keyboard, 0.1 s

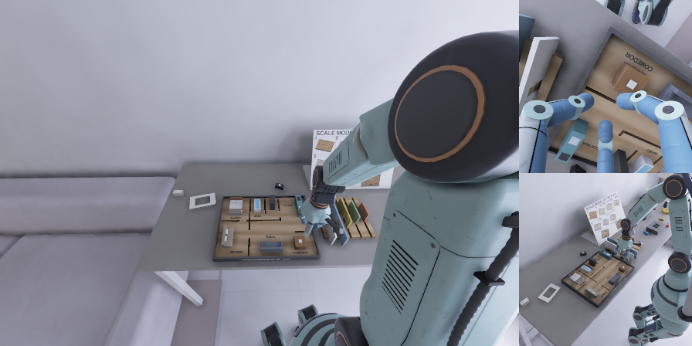R 184 592 330, -2 100 0, -100 -2 -2, 31, tips 0 -23 146, 20 12 146, -21 12 146. Base. Camera 692, 0 69 72, 100 0 0

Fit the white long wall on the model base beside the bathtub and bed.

> d14 w16 x7 thumb 0 3 -1 index -5 -2 -2 middle 4 -3 -2
